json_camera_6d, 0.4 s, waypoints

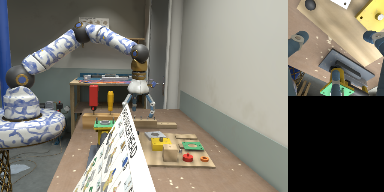R -30 72 1010, -6 97 24, 23 25 -94, 105, tips 0 -60 147, 52 30 147, -52 30 147. Base. Camera 400, 3 -98 -18
{"arm": {"position": [-0.030, 0.072, 1.010], "rotation": [0.972, -0.001, 0.235, 0.227, 0.246, -0.942], "gripper": 0.105, "thumb": [0.000, -0.060, 0.147], "index": [0.052, 0.030, 0.147], "middle": [-0.052, 0.030, 0.147]}, "base": [0.000, 0.000, 0.000]}

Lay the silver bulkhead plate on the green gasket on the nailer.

{"arm": {"position": [0.054, 0.147, 1.102], "rotation": [0.953, -0.012, 0.303, 0.300, 0.183, -0.936], "gripper": 0.105, "thumb": [0.000, -0.061, 0.147], "index": [0.052, 0.030, 0.147], "middle": [-0.052, 0.030, 0.147]}, "base": [0.000, 0.000, 0.000]}
